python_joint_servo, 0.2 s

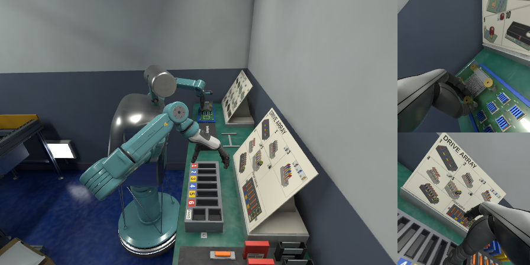R joints 85 119 -21 134 106 -89 47, 339 -419 241, 0 0 -100, 94 -35 0, 96, tips 15 -12 123, 21 106 124, 4 106 125. L joints 136 79 -116 118 62 -105 112, 478 483 63, 0 -1 -100, -18 -98 1, 17, tips 16 -29 124, 24 -61 125, 6 -61 125. Torso joints 134. Base. Camera 221 -966 701, 13 85 -52, 99 -17 -3
right.servo_j([1.477, 2.069, -0.375, 2.339, 1.849, -1.547, 0.813])
right.gripper.move(0.096)
right.move_thumb(0.015, -0.012, 0.123)
right.move_index(0.021, 0.106, 0.124)
right.move_middle(0.004, 0.106, 0.125)
left.servo_j([2.375, 1.383, -2.017, 2.056, 1.090, -1.839, 1.963])
left.gripper.move(0.017)
left.move_thumb(0.016, -0.029, 0.124)
left.move_index(0.024, -0.061, 0.125)
left.move_middle(0.006, -0.061, 0.125)
torso.move(0.134)
base.move(0.000, 0.000, 0.000)

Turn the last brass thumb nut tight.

right.servo_j([1.477, 2.069, -0.373, 2.340, 1.849, -1.548, 0.813])
left.servo_j([2.385, 1.594, -1.965, 2.170, 0.989, -1.569, 1.407])
left.gripper.move(0.000)
left.move_thumb(0.016, -0.043, 0.120)
left.move_index(0.023, -0.056, 0.123)
left.move_middle(0.006, -0.056, 0.122)
